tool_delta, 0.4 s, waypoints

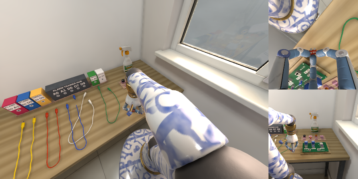R -2 478 283, -1 100 0, -72 -1 69, 8, tips 0 -17 132, 14 9 133, -2 1 130. Camera 1398, 0 73 69, 100 0 0

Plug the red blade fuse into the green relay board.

R472521479500500473492t500503498i495495496m501501500
